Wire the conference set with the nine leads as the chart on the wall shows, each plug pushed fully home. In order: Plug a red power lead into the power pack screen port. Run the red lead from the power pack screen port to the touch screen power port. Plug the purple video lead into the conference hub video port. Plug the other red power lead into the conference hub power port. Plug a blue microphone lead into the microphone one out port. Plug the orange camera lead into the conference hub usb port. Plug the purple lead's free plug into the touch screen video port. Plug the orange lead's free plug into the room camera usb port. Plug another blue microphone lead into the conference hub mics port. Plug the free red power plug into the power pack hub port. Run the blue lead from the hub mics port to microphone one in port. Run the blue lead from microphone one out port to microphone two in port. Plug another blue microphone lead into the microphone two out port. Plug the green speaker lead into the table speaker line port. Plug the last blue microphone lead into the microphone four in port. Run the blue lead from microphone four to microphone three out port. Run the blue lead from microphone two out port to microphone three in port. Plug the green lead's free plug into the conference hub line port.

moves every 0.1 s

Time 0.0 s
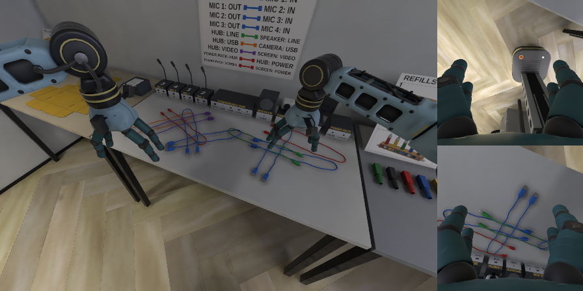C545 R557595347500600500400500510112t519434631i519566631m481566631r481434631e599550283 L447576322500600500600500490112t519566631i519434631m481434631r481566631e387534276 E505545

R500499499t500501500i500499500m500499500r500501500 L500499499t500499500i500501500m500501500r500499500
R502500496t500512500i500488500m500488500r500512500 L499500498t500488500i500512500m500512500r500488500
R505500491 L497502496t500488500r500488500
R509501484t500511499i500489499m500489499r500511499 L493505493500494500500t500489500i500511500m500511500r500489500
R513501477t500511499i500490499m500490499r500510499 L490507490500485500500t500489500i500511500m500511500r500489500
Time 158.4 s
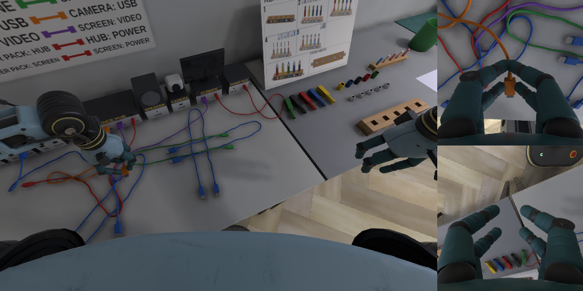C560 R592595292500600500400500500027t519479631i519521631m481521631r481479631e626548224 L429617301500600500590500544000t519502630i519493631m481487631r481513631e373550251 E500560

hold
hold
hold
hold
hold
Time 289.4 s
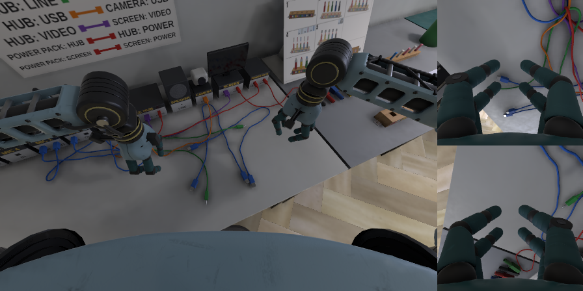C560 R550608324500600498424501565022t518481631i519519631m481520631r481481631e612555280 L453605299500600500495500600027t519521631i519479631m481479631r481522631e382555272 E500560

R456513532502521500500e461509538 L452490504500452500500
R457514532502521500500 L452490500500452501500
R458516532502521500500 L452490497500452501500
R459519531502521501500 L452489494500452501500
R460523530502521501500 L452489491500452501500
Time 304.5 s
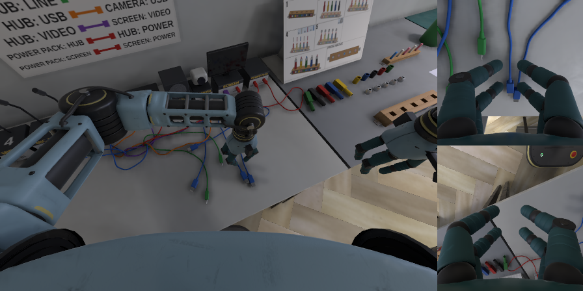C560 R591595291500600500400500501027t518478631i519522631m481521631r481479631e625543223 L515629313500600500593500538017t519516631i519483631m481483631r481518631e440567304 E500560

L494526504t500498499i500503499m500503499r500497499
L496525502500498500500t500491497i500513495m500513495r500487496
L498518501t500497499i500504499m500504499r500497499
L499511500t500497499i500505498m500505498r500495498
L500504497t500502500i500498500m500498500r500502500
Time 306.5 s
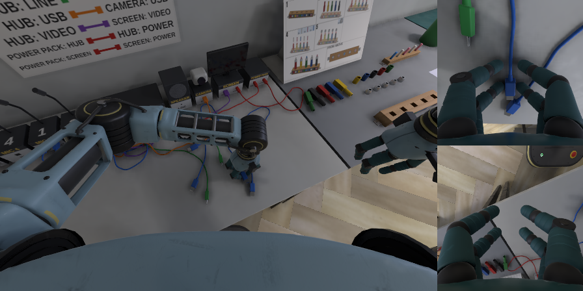C560 R591595292500600500400500501027t518478631i519522631m481521631r481479631e625543223 L519639305500600500592500540017t519517631i519484631m481484631r481516631e443572302 E500560

Lt500495500i500505500m500505500r500495500
Lt500495500i500505500m500501500r500500499
Lt500495500i500505500r500500499
Lt500495500i500505500
Lt500495500i500505500
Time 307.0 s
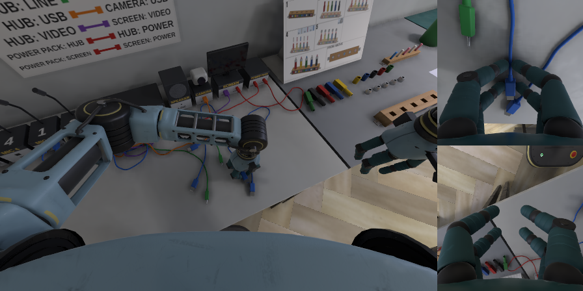C560 R591595292500600500400500501027t518478631i519522631m481521631r481479631e625543223 L519639305500600500592500540002t519509631i519491631m481485631r481516631e443572302 E500560

Lt500495500i500506500r500500501
Lt500494499i500507499
Li500508499
Lt500485492i500522488m500520491r500480491
Lt500473483i500538472m500537477r500463477
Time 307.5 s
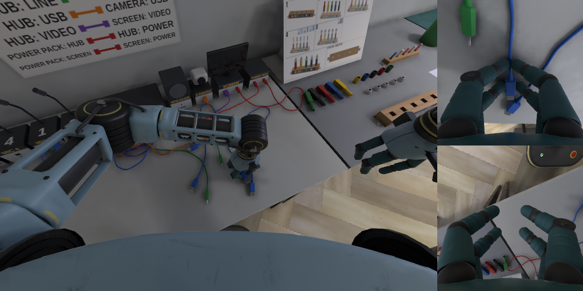C560 R591595292500600500400500501027t518478631i519522631m481521631r481479631e625543223 L519638305500600500592500540000t519508633i519492633m481487631r481515631e443572302 E500560

Lt500464473i500547455m500546462r500454462
Li500546456r500455463
Lt500466474i500545457
hold
hold
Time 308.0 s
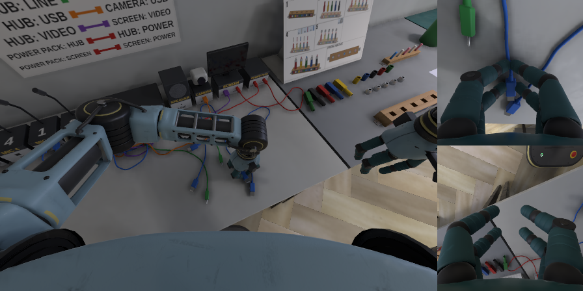C560 R591595292500600500400500501027t518478631i519522631m481521631r481479631e625543223 L519639305500600500592500540000t519506631i519493632m481489631r481514631e443572302 E500560

Lt500467475
L499499499
L499496499
L499491499
L499485499
L499480499
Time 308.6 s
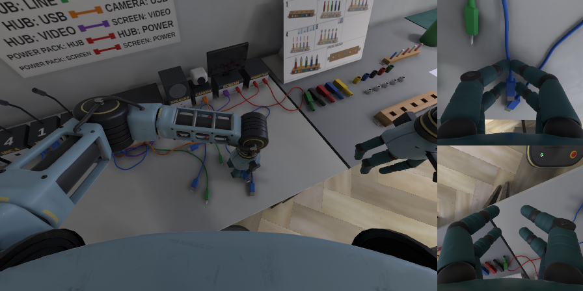C560 R591595291500600500400500501027t518478631i519522631m481521631r481479631e625543223 L519635305500600500592500540000t519506631i519493632m481489631r481514631e443571302 E500560

L499477500
L499479499
L499483499
hold
L500495499
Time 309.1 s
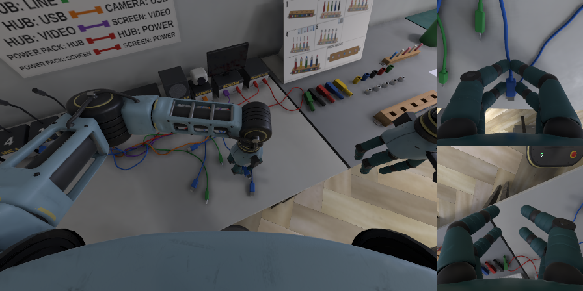C560 R591595291500600500400500501027t518478631i519522631m481521631r481479631e625543223 L519628305500600500592500540000t519506631i519493632m481489631r481514631e442568303 E500560

hold
hold
hold
L496489500501493499500
L491479501501486499500
L475472503501475500500
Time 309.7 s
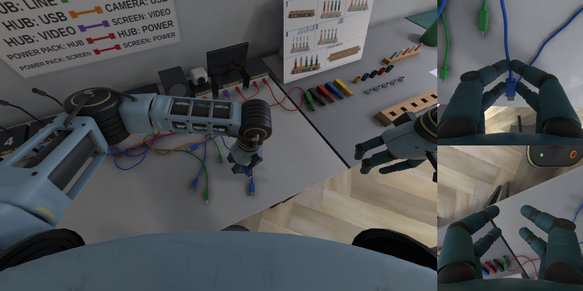C560 R591595291500600500400500501027t518478631i519522631m481521631r481479631e625543223 L518625305501600500589499546000t519506631i519493632m481489631r481514631e441566304 E500560

L458471507500467500500
L443470514500458500500
L433470521499453500500
L427471524499450501500
L424475522499450501500
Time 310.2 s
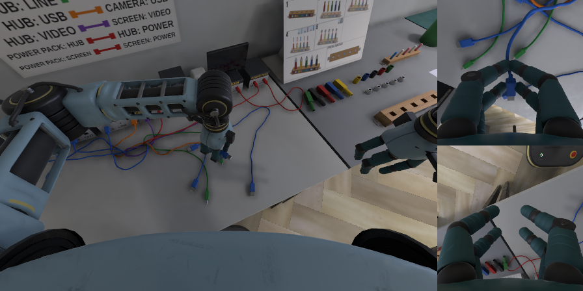C560 R591595291500600500400500501027t518478631i519522631m481521631r481479631e625543223 L495612311501600501547499588000t519505630i519495631m481489631r481514631e419562301 E500560

L421481517499450501500t500469477
L419487513499450501500
L417491510499449501500
L416493508499449501500
L415496507499449501500
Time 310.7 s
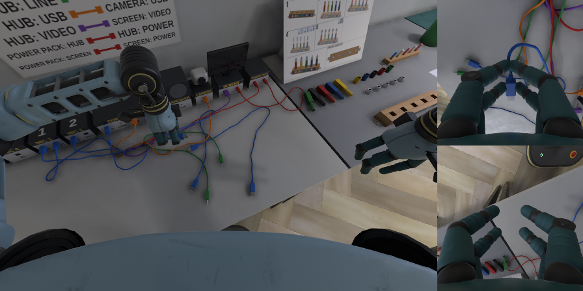C560 R591595291500600500400500501027t518478631i519522631m481521631r481479631e625543223 L461606318501600501475500597000t519505630i519495631m481489631r481514631e392559285 E500560

L415499506499449501500
L415503505500449502500
L416507504500449502500
L416511502499450501500
L417514502499450501500
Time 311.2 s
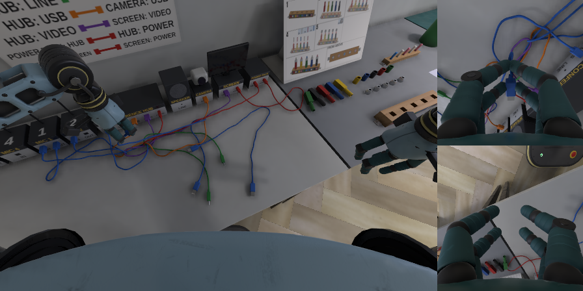C560 R591595292500600500400500501027t518478631i519522631m481521631r481479631e625543223 L426608321500600500415500553000t518505630i519495631m481489631r481514631e376555262 E500560

L417517501500450501500
L418519502500450501500
L419521504500450501500
L424524508500452501500
L443533513500463502500
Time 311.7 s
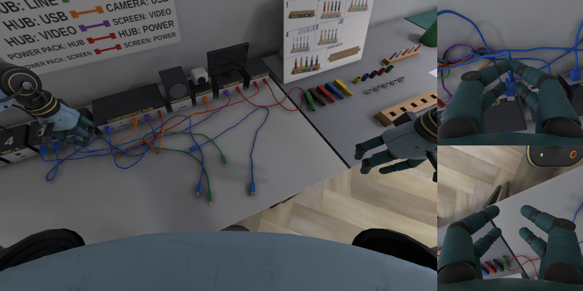C560 R591595292500600500400500501027t518478631i519522631m481521631r481479631e626543223 L391617323501600499402501481000t518505630i519495631m481489631r481514631e373552250 E500560

L464541516501477502500
L484542513501489501500
L494535507501496501500e503506513
L500522502e502502506
hold
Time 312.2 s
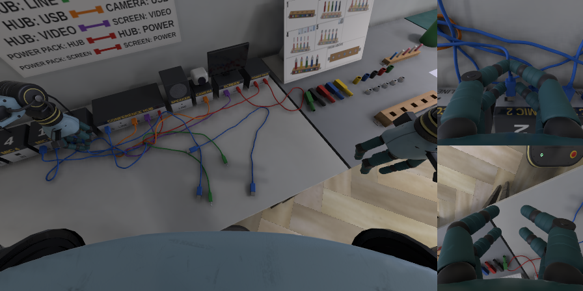C560 R591595292500600500400500501027t518478631i519522631m481521631r481479631e626543223 L382632327500600499408500461000t518504630i519495631m481489631r481514631e374555254 E500560

hold
hold
hold
hold
hold
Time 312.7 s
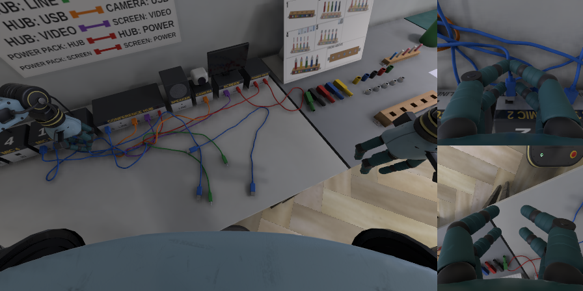C560 R591595292500600500400500501027t518478631i519522631m481521631r481479631e626543223 L382633327500600500408500461000t518504630i519495631m481489631r481514631e374556255 E500560

L501499500
hold
hold
hold
L501500499
